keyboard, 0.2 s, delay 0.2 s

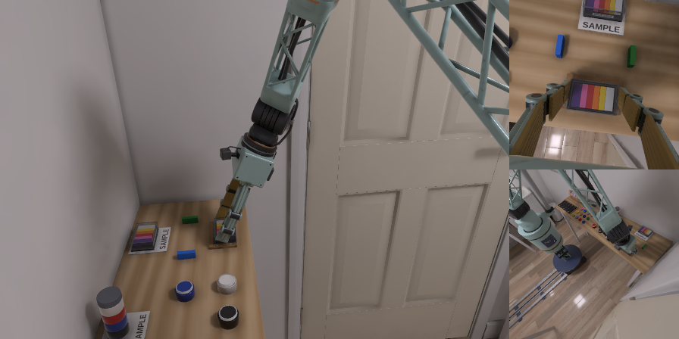R -102 578 842, -41 91 -4, -10 0 100, 93. Camera 618, -1 44 90, 100 3 0

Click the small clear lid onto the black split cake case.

> z20
